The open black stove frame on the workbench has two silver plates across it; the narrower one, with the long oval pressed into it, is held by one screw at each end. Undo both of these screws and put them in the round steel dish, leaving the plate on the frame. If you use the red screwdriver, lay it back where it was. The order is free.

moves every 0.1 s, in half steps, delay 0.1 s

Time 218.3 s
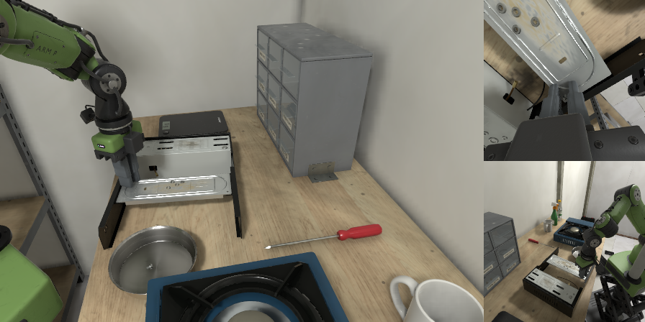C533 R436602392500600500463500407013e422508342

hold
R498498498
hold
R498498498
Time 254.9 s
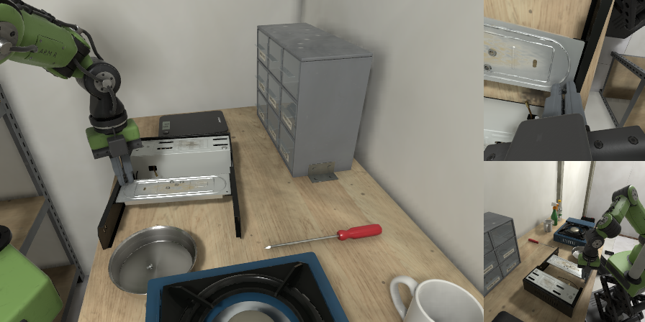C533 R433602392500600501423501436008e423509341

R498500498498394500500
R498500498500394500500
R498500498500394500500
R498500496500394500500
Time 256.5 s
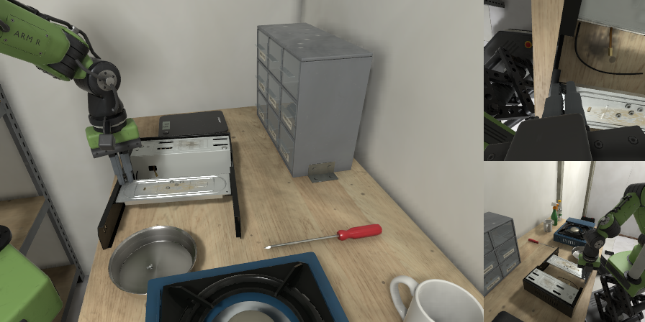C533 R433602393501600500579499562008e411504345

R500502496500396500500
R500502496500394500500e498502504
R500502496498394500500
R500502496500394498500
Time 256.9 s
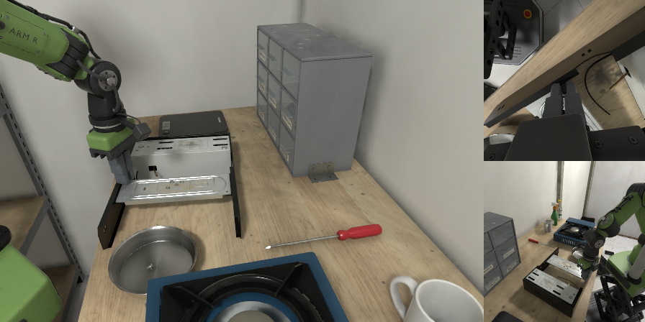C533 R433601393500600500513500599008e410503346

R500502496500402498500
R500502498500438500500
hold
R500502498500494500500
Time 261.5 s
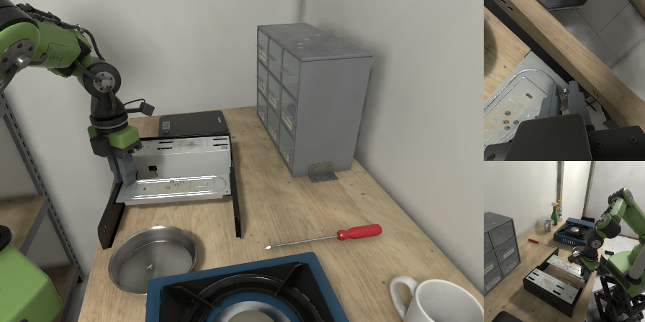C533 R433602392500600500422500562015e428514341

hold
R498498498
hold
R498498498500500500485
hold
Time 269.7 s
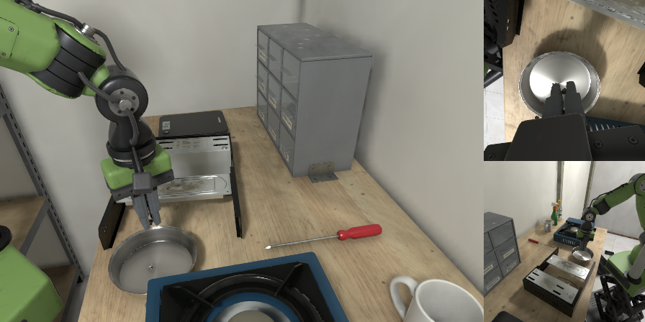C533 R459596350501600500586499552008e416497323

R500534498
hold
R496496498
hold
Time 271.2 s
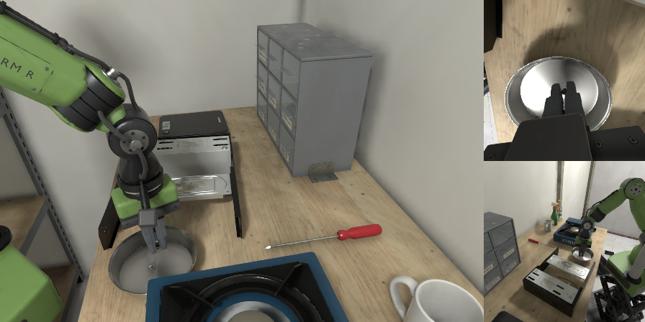C533 R459610350500600500586500550008e423503326

R498510498
hold
hold
R498498500500500500526
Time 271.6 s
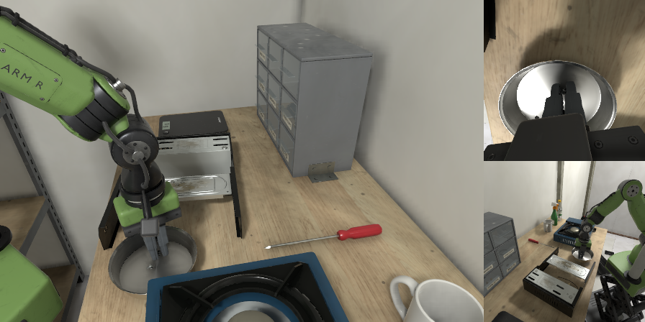C533 R459612350500600500586500550008e424503326

hold
hold
hold
hold
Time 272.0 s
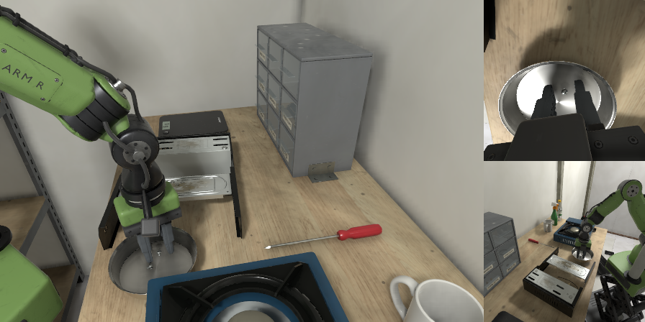C533 R459612350500600500586500550034e424503326

hold
R498492500
R498468500
R496438498
R492412499500502498500
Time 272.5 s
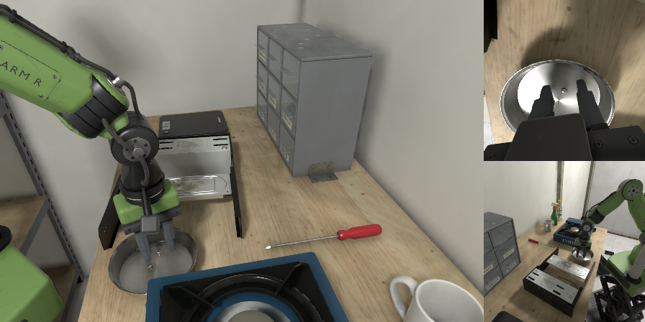C533 R459608350500600500586500550034e420500325

R486402503500506500500
R463414514500516500500
R438438524500528500500
R423464531500536500500
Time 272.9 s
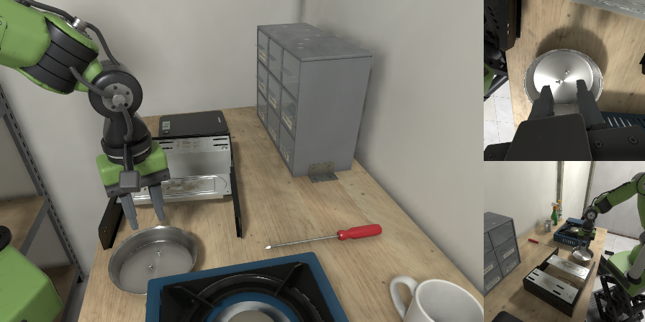C533 R454589352501600501590499543034e407492321

R417484532500538502500
R419504532500536502500
R424520529500534502500
R452540519500522502500
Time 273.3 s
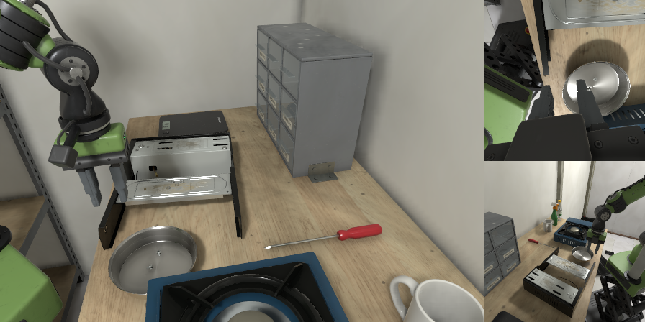C533 R437588359501600500599499516034e400489322

R480552506
R496536500
R498510498500500500500
hold
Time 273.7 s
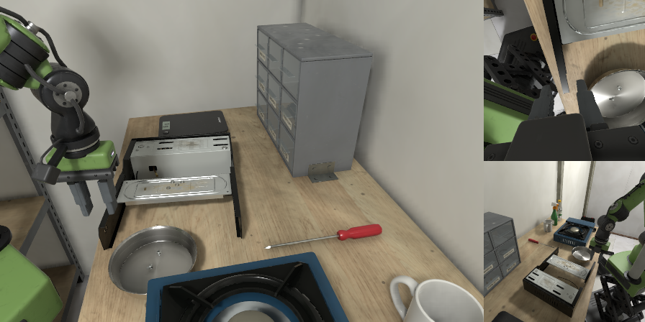C533 R433596361500600500600500510034e404491325

hold
R500518498
R500536498
R498536498
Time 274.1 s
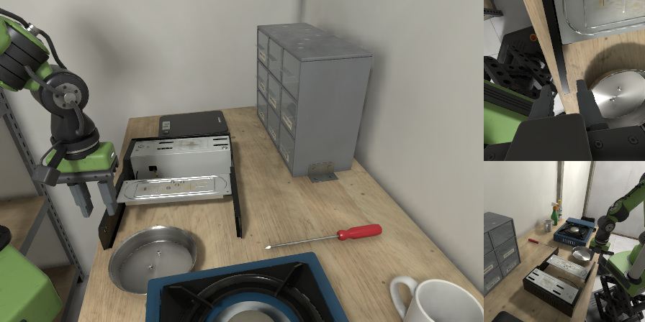C533 R432599361500600500600500509034e406493326

R498524498
R498516498
R498512498
R498506498
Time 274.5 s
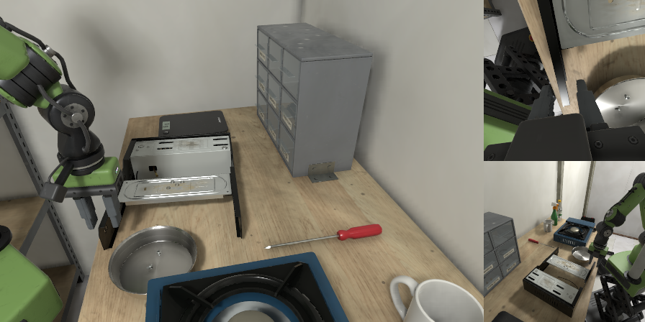C533 R432605361500600500600500510034e409495328

hold
hold
R498498500
hold
R498498500500500500466
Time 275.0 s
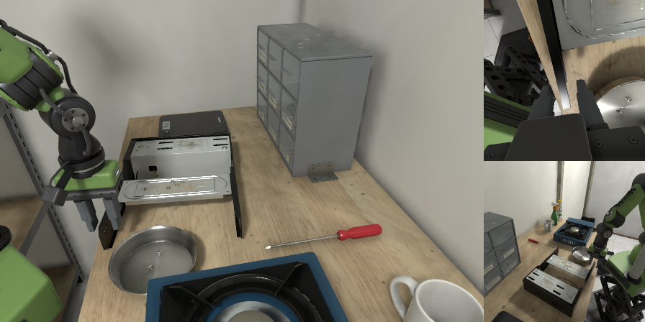C533 R432605361500600500600500510034e410495328

R498498498
hold
hold
hold
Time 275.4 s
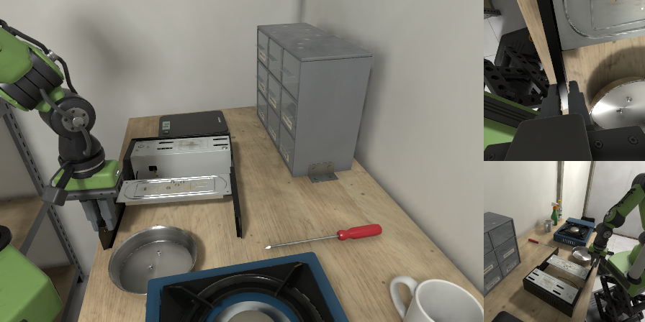C533 R432605361500600500600500509010e410495328

hold
R505498508
R518498520
R529498533
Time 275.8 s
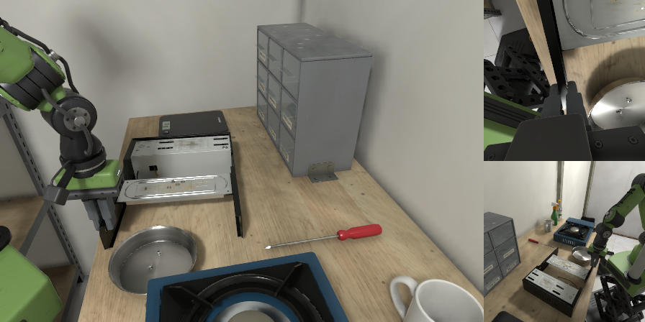C533 R434605363500600500600500510010e411496329

R534498537
R534498537
R534498537
R534498539
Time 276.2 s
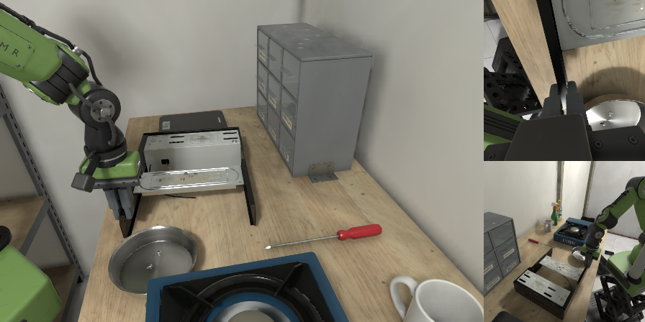C533 R441605370499600499599501511010e415500334

R536498539
R534496537
R533496535
R532496537
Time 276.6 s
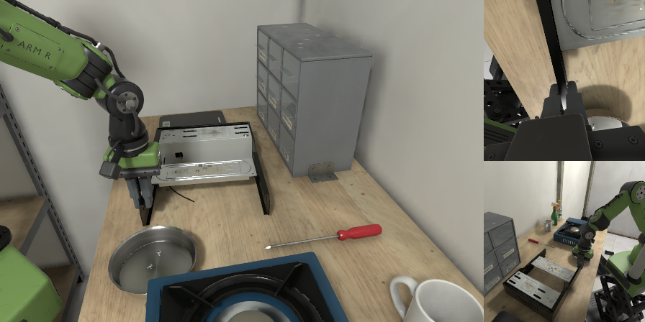C533 R449605379500600499599500510010e419505339

R529496535
R522498524
R511498511
hold
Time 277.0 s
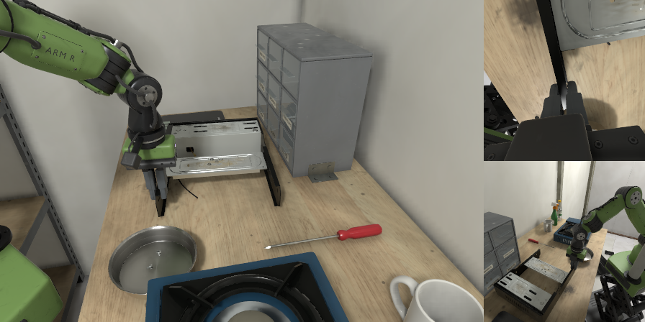C533 R454605384500600499599500510010e421509342

hold
hold
hold
R498496498502502498530
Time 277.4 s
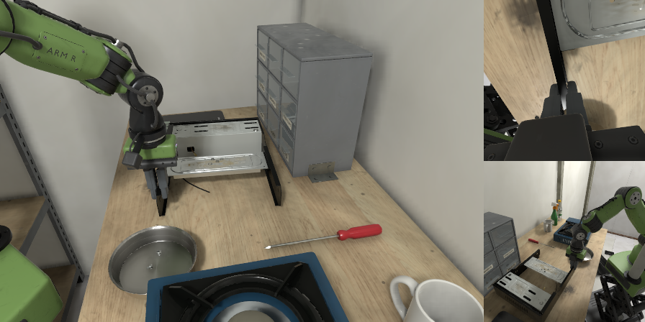C533 R454605384500600500599500510010e421509342

hold
hold
hold
hold
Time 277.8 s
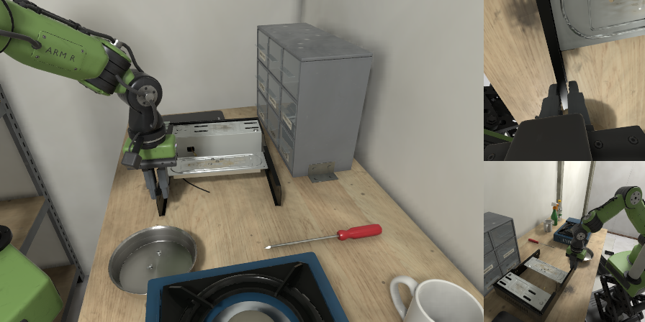C533 R454605384501600500600499510028e421508342

R498498500
hold
hold
R498486498
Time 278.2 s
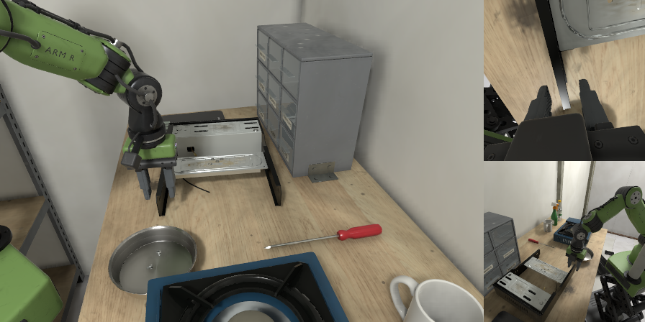C533 R454605384501600500600499509040e421508342

R498462498
R496436496
R489416491
R478412482
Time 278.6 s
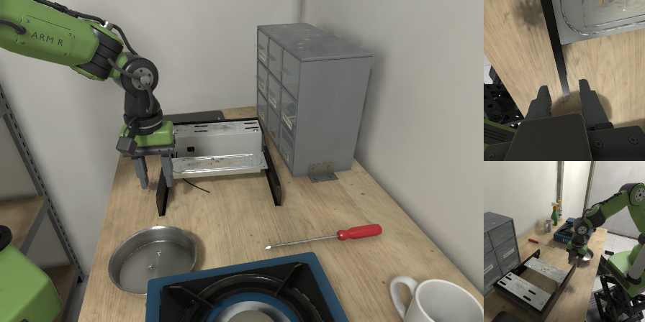C533 R453593383501600500600499509040e416503339

R463420465
R452436456
R454452458
R467470471498500502500
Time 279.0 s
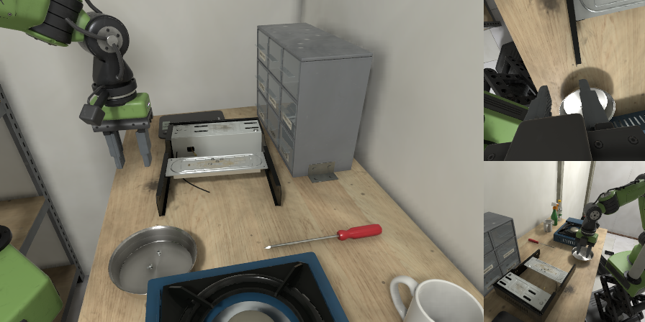C533 R444579375501600501600499509040e406494329

R485486485
R496496496
hold
hold
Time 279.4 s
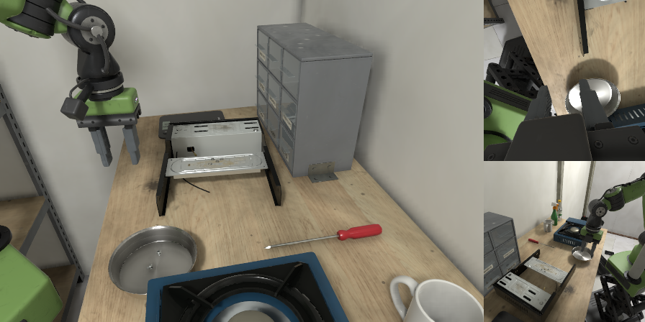C533 R442577374500600500600500509040e404493328

hold
hold
hold
hold
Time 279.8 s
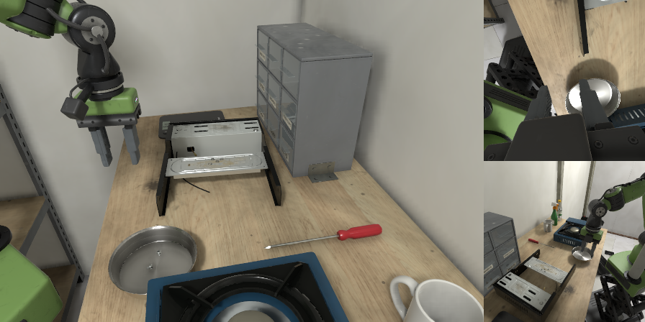C533 R442577374500600500600500509040e404493328

hold
hold
hold
hold
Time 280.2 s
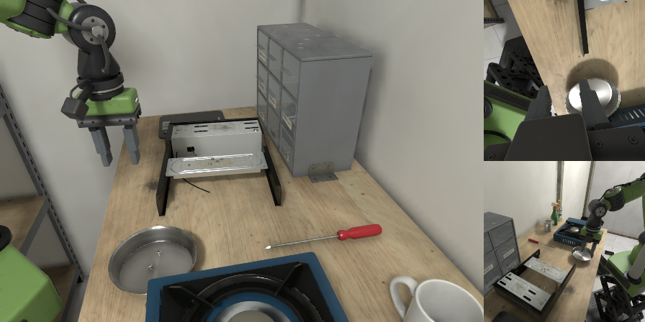C533 R442577374500600500600500509040e404493328

done
